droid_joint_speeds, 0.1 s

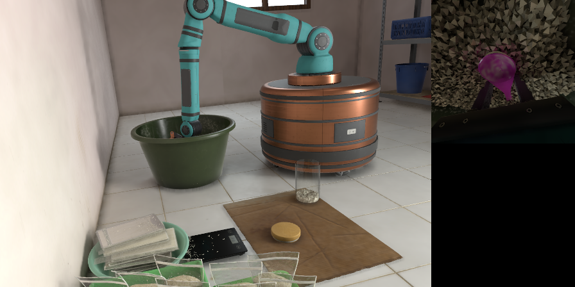R joints 46 67 109 46 -22 -7, 525 -560 82, 4 -43 -90, 100 10 -1, 45. Camera 1736 435 648, -81 -51 -28, -51 86 -7

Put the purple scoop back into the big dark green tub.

[-0.01, 0.03, -0.01, -0.04, -0.02, 0.04, 0.68]
